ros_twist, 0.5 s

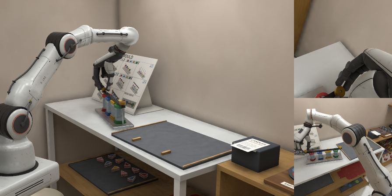R 705 62 927, -1 0 -100, 4 100 0, 21, tips 21 45 177, 34 87 178, 9 87 177, -14 57 93, -30 55 84. Base. Camera -880 -1125 1350, 84 49 -24, 51 -86 0

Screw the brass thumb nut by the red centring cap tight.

twist: {linear: {x: -0.003, y: 0.001, z: -0.001}, angular: {x: -0.01, y: -0.01, z: -1.39}}
gripper: {position: 0.003}
thumb: {thumb_x: 0.003, thumb_y: 0.022, thumb_z: -0.006}
index: {index_x: -0.001, index_y: -0.015, index_z: -0.003}
middle: {middle_x: 0.000, middle_y: -0.014, middle_z: -0.004}
ring: {ring_x: 0.000, ring_y: 0.001, ring_z: -0.012}
little: {little_x: 0.002, little_y: 0.003, little_z: -0.011}
cmd_vel: {linear: {x: 0.000, y: 0.000}, angular: {z: 0.000}}
